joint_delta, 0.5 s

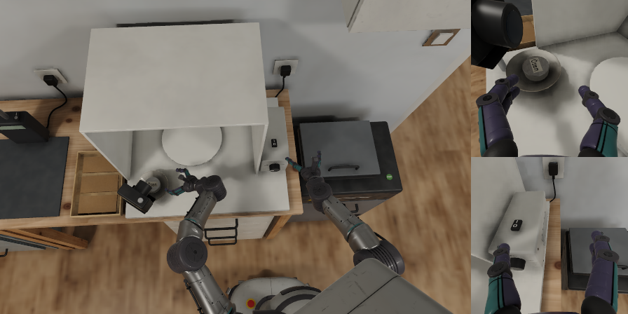R joints 147 -7 20 90 77 16 17, 500 -51 1070, 86 9 -50, 10 -99 0, 83, tips 0 -50 96, 8 49 97, -8 49 97. L joints 113 34 46 74 58 82 20, 475 365 977, 34 80 -50, 91 -40 -3, 64, tips 0 38 96, 8 -37 97, -8 -38 97. Torso joints 287. Camera 132 186 2072, 35 -2 -93, -5 -100 1

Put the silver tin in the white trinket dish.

Rt500500500i500500500m500500500 L567517524599506483470519t500511500i500489500m500488499
